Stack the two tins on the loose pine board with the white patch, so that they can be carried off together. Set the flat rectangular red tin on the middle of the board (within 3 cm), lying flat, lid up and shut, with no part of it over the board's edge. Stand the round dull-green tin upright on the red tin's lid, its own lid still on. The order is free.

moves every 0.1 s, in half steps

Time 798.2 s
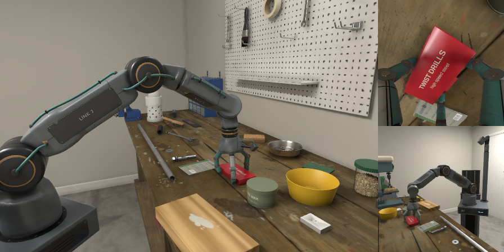C514 R541603459508600504408509461098t500441647i548528647m452528647e470510427

R497498499t500504500i496498500m504498500
Rt500498500i496497500m500499500
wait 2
Ri496497500
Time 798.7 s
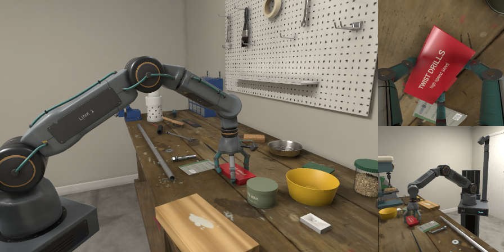C514 R541603458508600504408509462097t500439646i545527647m452528647e470509427

hold
hold
Ri496497500
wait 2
Rt500506500i498497500m503498500
Rt500512500i491493499m510494499
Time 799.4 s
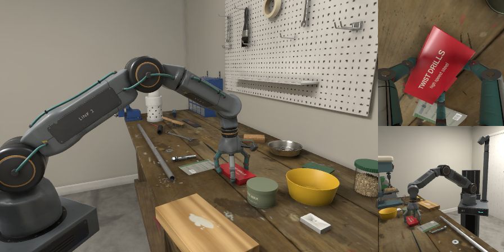C514 R541603458508600504408509462095t500440646i544527647m453527647e470509427

Rt500517499i484489497m517490498
Rt500518499i482488497m517489498
